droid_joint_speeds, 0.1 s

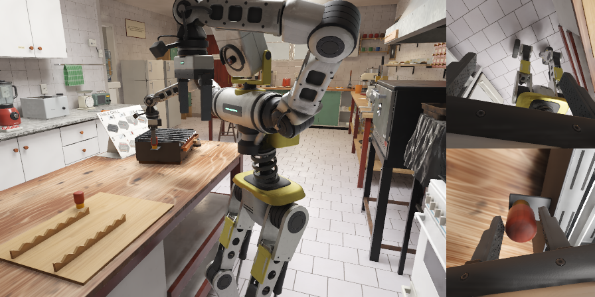R joints 48 115 -76 84 -69 67 164, 188 -662 151, 0 0 -100, -29 -96 0, 46. L joints -23 135 55 107 136 -97 49, 341 216 427, 0 0 -100, 0 -100 0, 110. Torso joints 444. Base. Camera 615 837 527, -47 -84 -27, -87 49 -1

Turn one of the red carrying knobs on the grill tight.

[0.13, -0.01, -0.06, 0.01, -0.06, 0.05, -2.21, 0.58, 0.00, 0.00, 0.00, 0.00, 0.00, 0.00, 0.00, 0.00, 0.000, 0.000, 0.000, 0.00]
